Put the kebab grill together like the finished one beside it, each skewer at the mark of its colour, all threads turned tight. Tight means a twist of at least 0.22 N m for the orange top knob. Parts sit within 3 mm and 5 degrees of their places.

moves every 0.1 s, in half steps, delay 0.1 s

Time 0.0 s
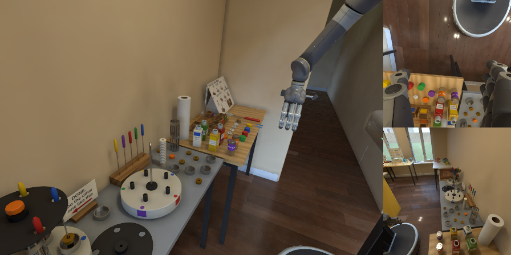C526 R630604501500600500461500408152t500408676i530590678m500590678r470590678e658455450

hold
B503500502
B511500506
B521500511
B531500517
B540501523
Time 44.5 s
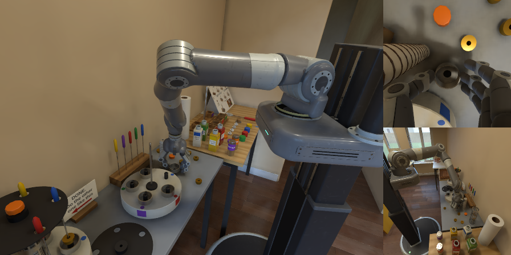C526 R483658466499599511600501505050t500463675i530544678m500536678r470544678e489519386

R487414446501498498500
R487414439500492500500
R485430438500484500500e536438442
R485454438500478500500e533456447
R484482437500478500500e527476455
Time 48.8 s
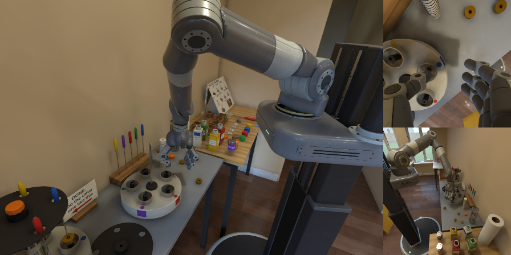C526 R492640445497600506597501526065t500455676i530544678m500543678r470544679e498499372

R586548510492500497500e473542537
R583554505492502497500
R571552504495502497500
R549542503497500498500
R530528502
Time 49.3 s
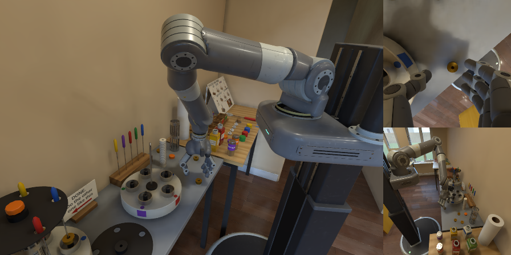C526 R512653446500600501597500525065t500455676i530544678m500543678r470544679e491512381

R516514502
hold
hold
hold
R499512502t500508501i500491500m500491500r500491500
R499526504t500502500i500498500m500499500r500498500
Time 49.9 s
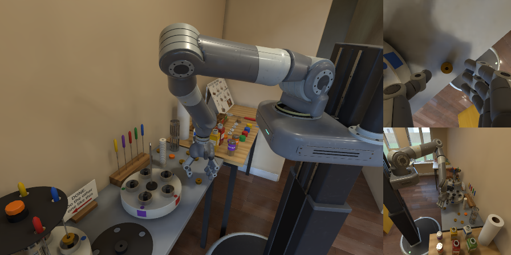C526 R514655447500600501597500526065t500455676i530544678m500543678r470544679e491516382

R499532504498500499500t500512498i500494499m500494499r500494499
R498532503t500505500i500494500m500495500r500494500
R500526500i500495500m500495500r500494500
R500518500t500503501i500495500m500496500r500495500
Rt500505499r500497499
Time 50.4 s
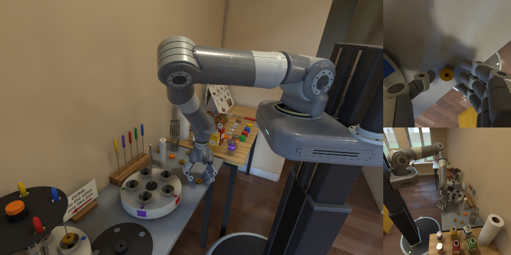C526 R514663447501600500597499526048t500463676i530535678m500535678r470535678e489523384

R500502500t500516496i500491498m500492498r500492498
Rt500504500i500498500m500498500r500498500
Rt500510498i500494499m500494499r500493499
Rt500503502i500502501m500493501r500502501
hold
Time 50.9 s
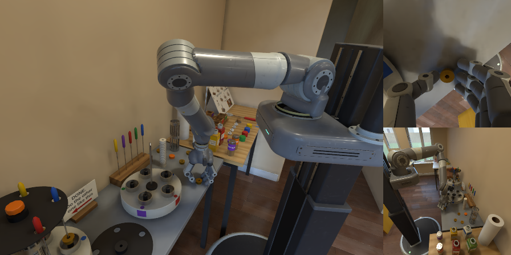C526 R514664447501600500597500526032t500474674i530529677m500529677r470528677e489523384

Ri500503501m500495501
Rt500500501m500494500
Rt500501501m500492500
Rm500490499
Rt500503501m500490498
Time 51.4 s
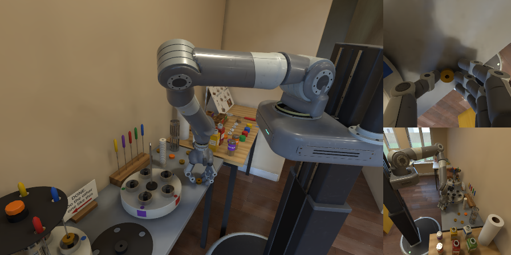C526 R514664447501600500597499526026t500473677i530531678m500522679r470531678e489523384

Rt500505499m500490497
Rt500507498m500492496
hold
hold
hold
R496486495
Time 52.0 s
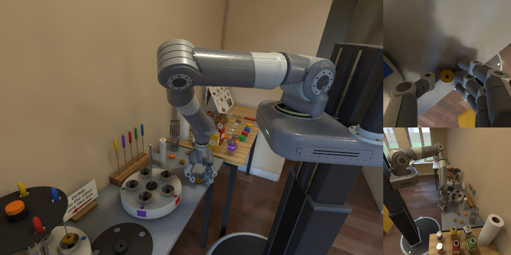C526 R514664447500600500597500526025t500474677i530531678m500523678r470531678e489523384

R488468489
R472448473
R457436457
R445430443499500502500e537412448
R435430436e545414444
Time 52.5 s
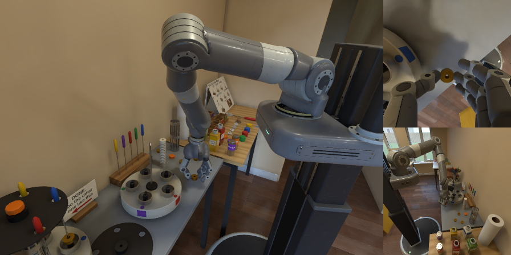C526 R505649438499600500597501525025t500474677i530531678m500523678r470531678e495505375

R429438430e549424444
R423450426e548442446
R423470426e539470452
R429488430e528494456
R448502449e515508469
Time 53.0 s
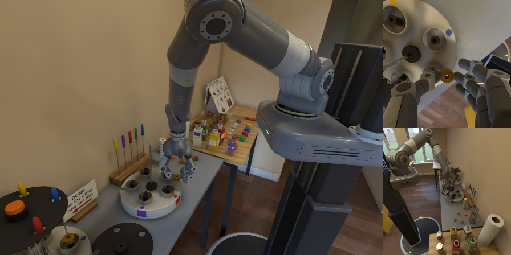C526 R484638418500600500597500525025t500474677i530531678m500523678r470531678e507492360

R466510468e504514483
R483508486e500512493
R496504495
R501500498499500502500
hold
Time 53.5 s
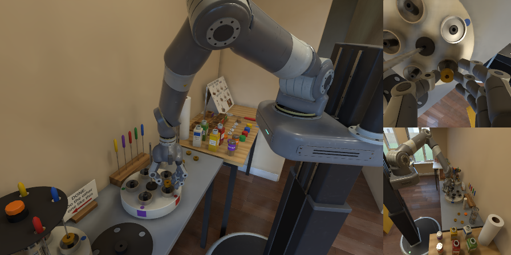C526 R480639413499600499597501525025t500474677i530531678m500523678r470531678e508494357

hold
R500512503
R502522504
R500522503
R499516502
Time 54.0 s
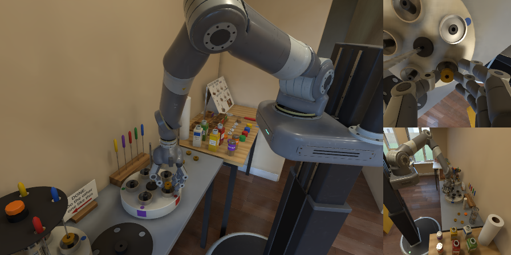C526 R480643414499600499597501525025t500474677i530531678m500523678r470531678e506497358

R500510500
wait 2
Rt500500499m500499500
Rt500500501m500499500
Rt500499500i500502500m500501500r500502500
Rt500497500i500503500m500502500r500503500
Rt500496500i500505500m500504500r500505500
Rt500491499i500505500m500508500r500505500
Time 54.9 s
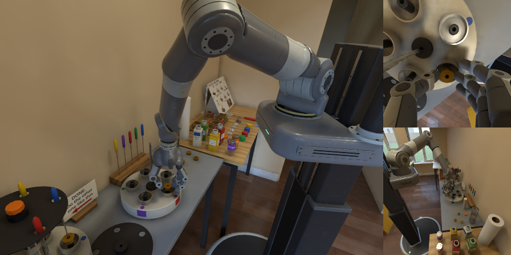C526 R480644414499600499597501526031t500472677i530534678m500526679r470534678e505498358

Rt500494499i500501500m500506500r500502500
Ri500497500r500498500
R502498501i500495500r500495500
R502484504r500496500
R506472509
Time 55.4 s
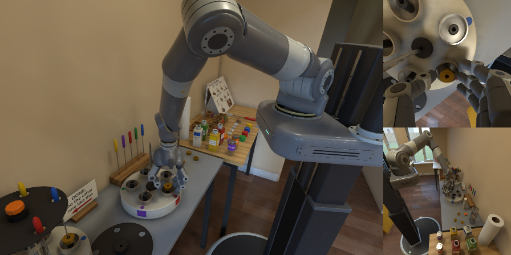C526 R480643414499600499597501526042t500466676i530532678m500531679r470532678e506497358

R519470526
R534472549
R551482573
R563490591
R566498601e464506575
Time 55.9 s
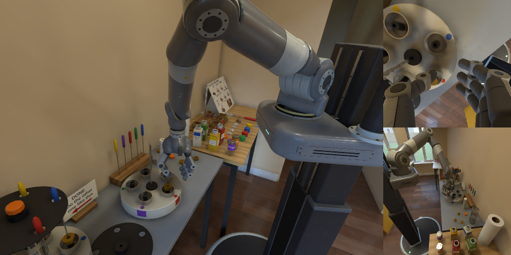C526 R491637430499600499597501526042t500466676i530531678m500531679r470532678e503491369

R562506603e460520580
R555516605
R547522610501500498500
R539530611
R529536611
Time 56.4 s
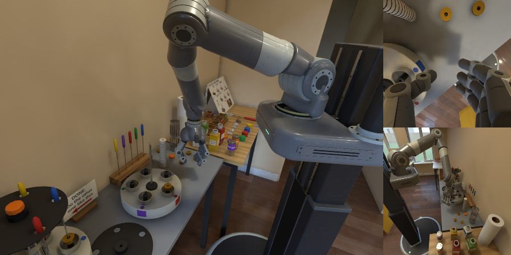C526 R506642460500600499597501526042t500466676i530531678m500531679r470532678e492499396

R522542611
R517544610
R515542604
R514536594e500554576
R512524573
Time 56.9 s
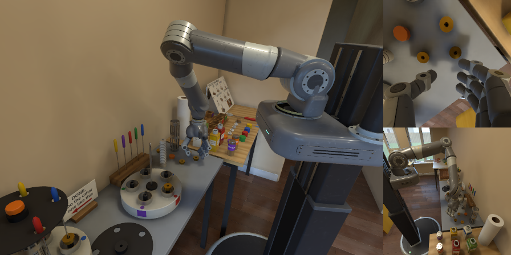C526 R511654489500600499597500526042t500466676i530531678m500531679r470532678e489515423

R510514549
R505504523
R501500506
hold
hold
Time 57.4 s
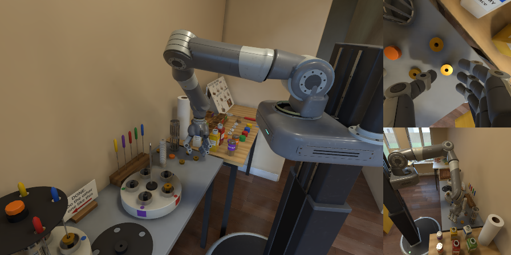C526 R512655496500600499597500526042t500466676i530531678m500531679r470532678e490518429

R501512498501498498500
R501524498
R498530499
R500530500
R501526498502500501500
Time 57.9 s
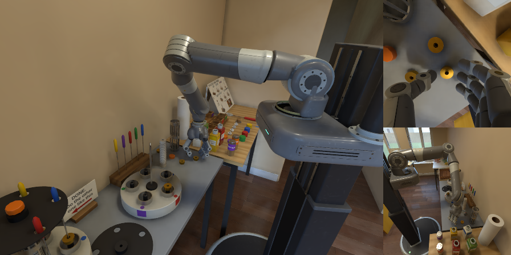C526 R512662496501600500596499527042t500466676i530531678m500531679r470532678e489523429

R501518498
R500508500
hold
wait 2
Rt500510500m500491500
hold
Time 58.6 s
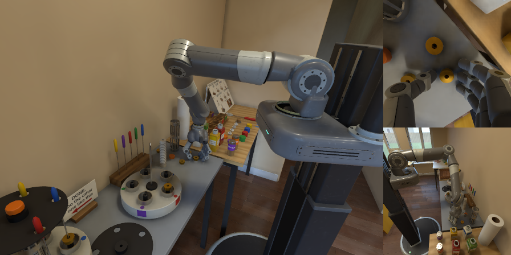C526 R512664496500600500596500527042t500466676i530531678m500531679r470532678e489525429

Rt500508500
hold
Rt500504500m500497499
Rt500505499m500495498
Rt500506499m500494497
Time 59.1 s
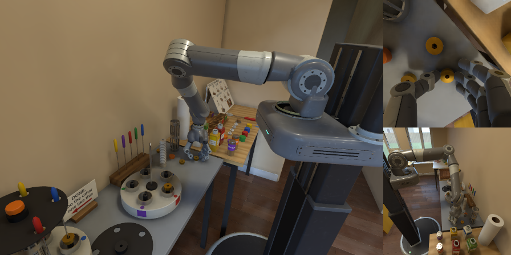C526 R512664496500600500596500527027t500474676i530531678m500524679r470532678e489525429

Rt500507498m500492497
Rm500491497
Rt500507497m500489497
hold
hold
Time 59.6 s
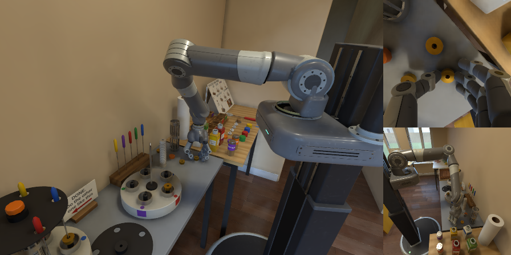C526 R512664496500600500596500527025t500476676i530531678m500524678r470532678e489525429

R496486492
R490472483
R480456469
R470444452
R462434436e498440423
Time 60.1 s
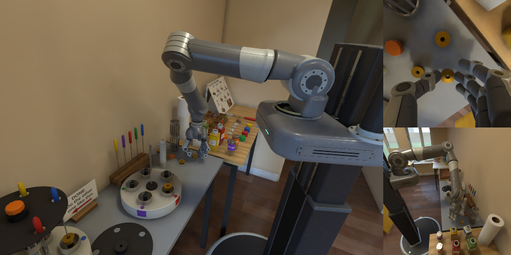C526 R507655489500600501596500526025t500476675i530531678m500524678r470532678e489516421

R457432425e504438412
R452436419498500499500e509442408
R449444417
R447454413
R443468408
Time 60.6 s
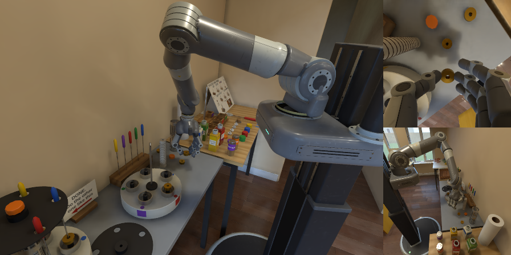C526 R494638466500600500597500526025t500476675i530531678m500524678r470532678e492500395

R441486407
R442502405
R445512412497500500500
R452518422e513516443
R466516441e511518454
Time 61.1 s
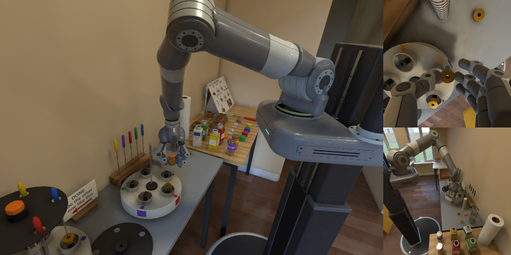C526 R479638442500600500597500526025t500476675i530531678m500524678r470532678e497500374

R478510462
R489504485
R497502498
R500500500
hold
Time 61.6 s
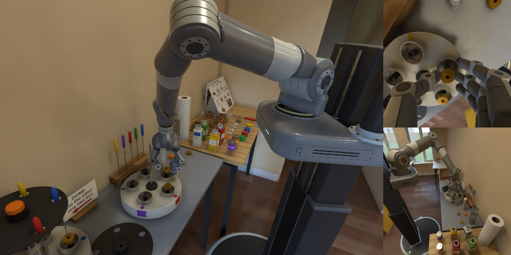C526 R476640436500600499597500526025t500476675i530531678m500524678r470532678e498501370

R500500500
R499510504
R499518504
R500520503
R500516500
R500508500
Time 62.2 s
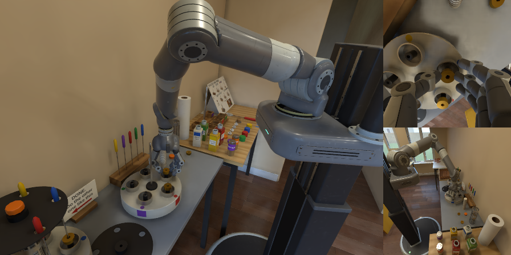C526 R476644437500600499597500526025t500476675i530531678m500524678r470532678e496504372

hold
hold
R500500500t500499500m500499500
Rt500499500
Ri500501500m500501500r500501500
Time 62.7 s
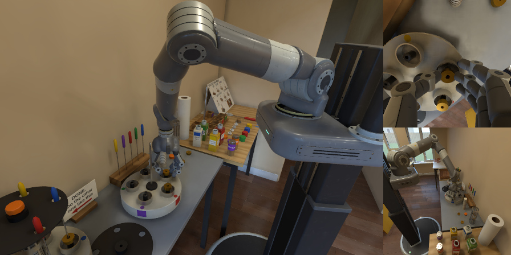C526 R475644437500600499597500526026t500475676i530531678m500525678r470532678e496505372

Rt500499500i500503500m500502500r500503500
Rt500497500i500504500m500503500r500504500
Rt500496500i500505500m500504500r500505500
Rt500496500i500501500m500504500r500501500
Rt500494500i500497500m500504500r500498500
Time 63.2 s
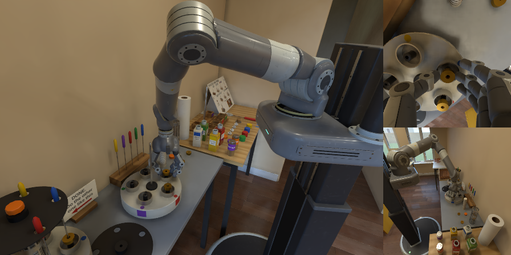C526 R475644437500600499597500526034t500472676i530536678m500529679r470536678e496505372

R502498501r500495500
R503488507
R506476516500498500500
R513464536500492500500
R520456561500486500500m500500499
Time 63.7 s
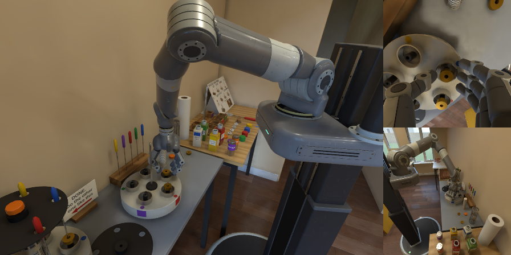C526 R476641440500600499596500528042t500467676i530532678m500532679r470532678e497501374

R529450584500484500500
R535450599500482500500
R536464604500478500500
R537486607500478500500e487496591
R536512604500480500500
